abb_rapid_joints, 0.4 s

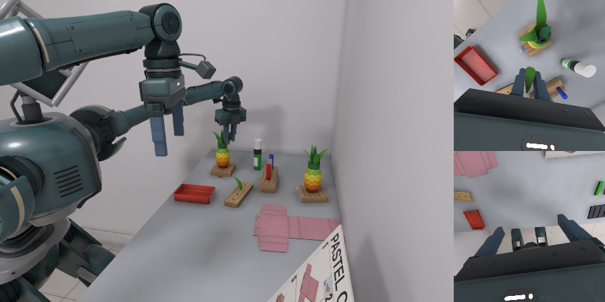R joints 147 24 -114 85 -40 98 -126, 403 -108 358, 0 0 -100, 0 -100 0, 110. L joints 105 63 -90 85 89 -112 145, 460 436 180, -9 16 -98, 83 56 1, 18. Torso joints 253. Base. Camera 577 -639 535, -11 93 -35, 99 11 -3
T_ROB_R: MoveAbsJ [146.5,23.7,-114.2,84.9,-40.3,98.4,-126.3], vmax, fine, tool0;
T_ROB_R: g_MoveTo 110.0;
T_ROB_L: MoveAbsJ [104.8,63.1,-89.5,84.8,88.8,-112.4,144.7], vmax, fine, tool0;
T_ROB_L: g_MoveTo 17.6;
Set_torso [253.4];
Set_base [0.0,0.0,0.0];

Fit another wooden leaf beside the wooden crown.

T_ROB_R: MoveAbsJ [146.6,23.7,-114.2,84.8,-40.3,98.5,-126.3], vmax, fine, tool0;
T_ROB_L: MoveAbsJ [112.6,63.9,-98.3,74.8,92.7,-113.6,161.4], vmax, fine, tool0;
T_ROB_L: g_MoveTo 0.0;
Set_base [0.1,0.2,0.0];
